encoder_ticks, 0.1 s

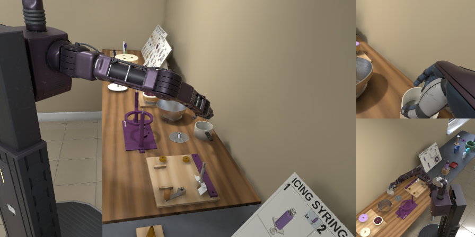R joints 80 73 -116 72 0 14 131, 542 -427 114, 28 48 -83, 94 -32 14, 26, tips 12 12 105, 13 65 105, 5 36 62, -8 34 55, -18 33 50. Torso joints 688. Base. Camera -501 -875 707, 77 41 -48, 52 -85 10
2957,2877,733,2866,2045,2205,3542,26,12,12,105,13,65,105,5,36,62,-8,34,55,-18,33,50,688,0,0,2048

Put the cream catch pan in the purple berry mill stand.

2918,2900,750,2851,2097,2178,3566,26,12,12,105,12,65,105,5,36,62,-8,34,55,-18,33,50,688,0,0,2048
